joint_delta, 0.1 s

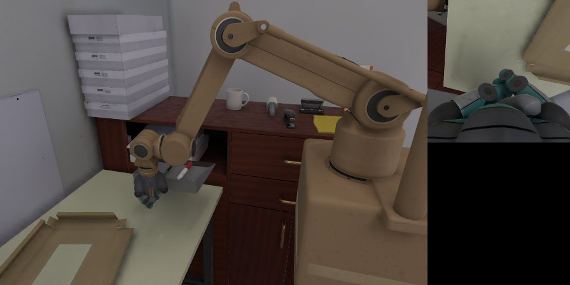R joints -5 67 153 -7 88 5, 627 28 152, 5 -11 -99, 100 1 5, 4, tips 0 14 99, 10 6 120, -10 6 120. Torso joints 282. Camera 222 723 699, 25 -88 -40, -96 -27 0

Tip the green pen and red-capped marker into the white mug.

R497506501493502503496t500508489i492496495m507496495 T527
